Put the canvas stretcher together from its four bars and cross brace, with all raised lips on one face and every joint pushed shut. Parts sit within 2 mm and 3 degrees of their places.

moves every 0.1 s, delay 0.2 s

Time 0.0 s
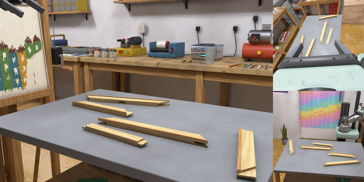C513 R413492514583553482471512405110e294505489

hold
B500500498
B500500491
B500500482
B500500473
B500500464
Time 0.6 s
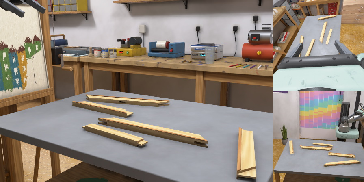C513 R415492512582553480469512406110e296505491

B500500456
B500500449
B500500442
B500499436
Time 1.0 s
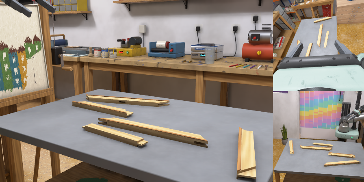C513 R426492505579553469457512411110e305505499

B500499432
B500500427
B500500424
B500500422
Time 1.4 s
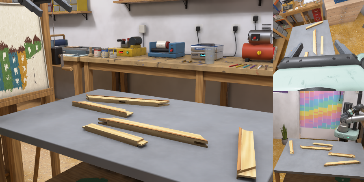C513 R441492489570554453439512422110e321505509

B500500421
B500500420
B501500421
B501499424
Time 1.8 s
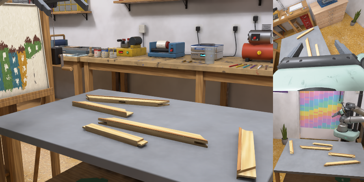C513 R454492468557554437422512439110e343505517

B500499427
B500500430
B500500435
B500500441
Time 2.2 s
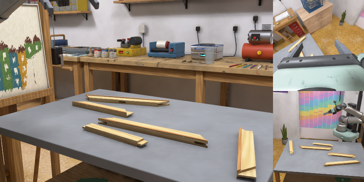C513 R461492445541554426410512459110e364505518

B500500448
B500500455
B500500462
B500500470
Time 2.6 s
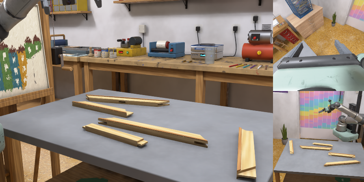C513 R463492428528554420404512474110e379505517

B500500479
B500500489
hold
hold
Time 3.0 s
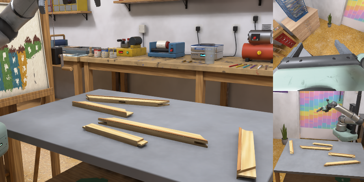C513 R463492421523553419403512481110e386505515

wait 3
R501500500500499500500
R503501499501498500500
R505501498502496500500
R507501497503495500500
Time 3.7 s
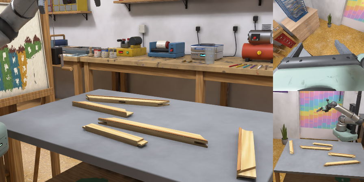C513 R463492421524553419403512480110e385504515

R509501496504493500500
R511502495505491500500e496483494
R513502495505490499500
R515502495505489498500
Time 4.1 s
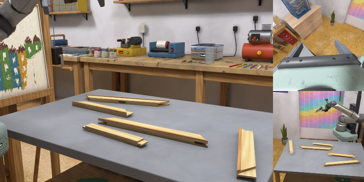C513 R467492420531558424405513472110e384497513

R516502495506488498500
R517502495506487497500e492472486
R518502495506486496500e493472485
R518502494506486495500e492469481
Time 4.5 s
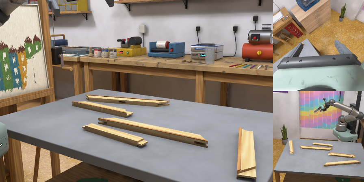C513 R474493418544563436412519457110e381486507

R519502493506487494500
R519502493506488493500
R519502492506489493500e492466470
R517503490506490492500e493467467
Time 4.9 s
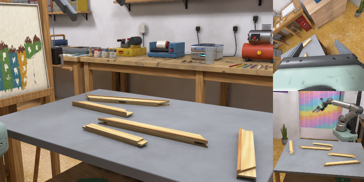C513 R482494415561564453424530442110e377471497

R516505488506491492500e493467464
R515507487506493492500e494467460
R514510485505495492500e496469458
R512513485506497493500e496471455
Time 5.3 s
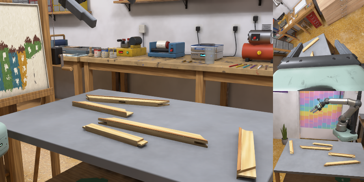C513 R490496410574560469437544436110e375456481

R512513492511502492500e494474452
R517506510523509488500e490478452
R521501528533514485500e490482454
R521501536538516486500e494485455
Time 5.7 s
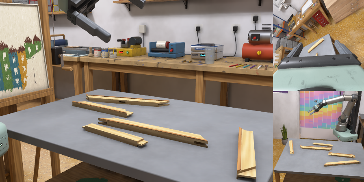C513 R496501406581554477444561444110e372445460

R518506538539516490500e500488455
R515511538539516493500e507491456
R513515539539517495500e514493458
R509520540537518498500e519496462
